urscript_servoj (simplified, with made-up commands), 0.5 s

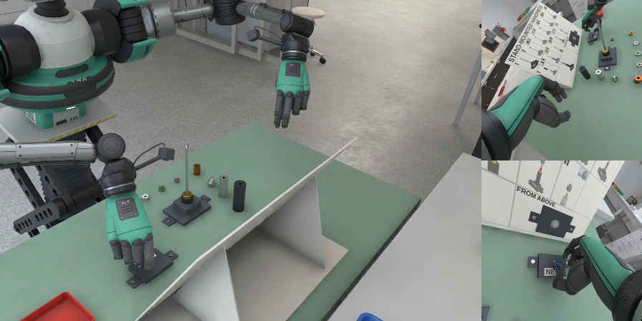R joints 92 47 -93 107 -136 80 -86, 570 -168 27, 6 4 -100, 90 -44 3, 13, tips 17 27 106, 17 67 108, 6 43 74, -10 40 66, -21 39 60. L joints 119 63 -103 88 119 -63 -34, 565 263 175, 0 -1 -100, -58 81 -1, 27, tips 15 -26 124, 24 -68 126, 7 -67 125, -10 -40 66, -22 -39 60. Torso joints 219. Base. Camera 1066 -528 656, -51 66 -55, 76 64 6
right: servoj([1.6097, 0.8160, -1.6278, 1.8688, -2.3740, 1.4031, -1.5053])
right: rq_move(219)
right: set_thumb([0.017, 0.027, 0.106])
right: set_index([0.017, 0.067, 0.108])
right: set_middle([0.006, 0.043, 0.074])
right: set_ring([-0.010, 0.040, 0.066])
right: set_little([-0.021, 0.039, 0.060])
left: servoj([2.0723, 1.0928, -1.7913, 1.5312, 2.0710, -1.1038, -0.5863])
left: rq_move(184)
left: set_thumb([0.015, -0.026, 0.124])
left: set_index([0.024, -0.068, 0.126])
left: set_middle([0.007, -0.067, 0.125])
left: set_ring([-0.010, -0.040, 0.066])
left: set_little([-0.022, -0.039, 0.060])
set_torso([0.219])
set_base([0.000, 0.000, 0.0000])

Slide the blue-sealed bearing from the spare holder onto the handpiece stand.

right: servoj([1.5744, 0.8075, -1.6486, 1.8522, -2.4158, 1.3724, -1.4809])
right: rq_move(244)
right: set_thumb([0.017, 0.032, 0.106])
right: set_index([0.018, 0.058, 0.108])
right: set_middle([0.006, 0.043, 0.073])
left: set_thumb([0.015, -0.026, 0.125])
left: set_little([-0.021, -0.039, 0.060])
